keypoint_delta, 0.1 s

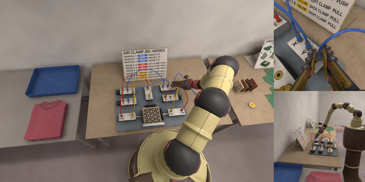R 339 1027 676, -57 69 46, 63 1 77, 14. Base. Camera 1111, 0 86 51, 100 0 0

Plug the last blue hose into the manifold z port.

R500500500491500490508500510
